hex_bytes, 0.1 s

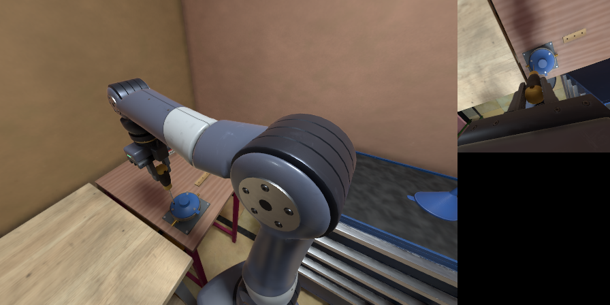R -199 349 329, 0 100 1, 56 -1 83, 31. Base. Camera 612, 0 64 77, 100 0 0

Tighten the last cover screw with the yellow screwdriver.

7C481B7E07FF7F956FCED800800800
